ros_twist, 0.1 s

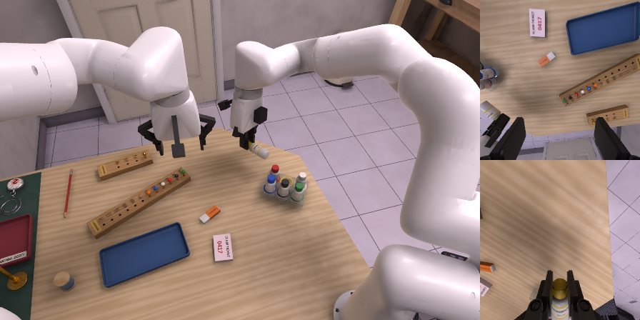R 573 -169 948, -19 4 -98, 61 -77 -15, 19. L 463 16 1072, 0 0 -100, 0 100 0, 89. Camera -65 -29 1625, 63 -12 -76, -18 -98 0

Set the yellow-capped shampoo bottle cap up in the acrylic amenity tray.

right_twist: {linear: {x: -0.072, y: -0.065, z: 0.124}, angular: {x: 0.79, y: 0.52, z: 1.12}}
right_gripper: {position: 0.000}
left_twist: {linear: {x: 0.000, y: -0.001, z: 0.000}, angular: {x: 0.00, y: 0.00, z: 0.00}}
left_gripper: {position: 0.089}
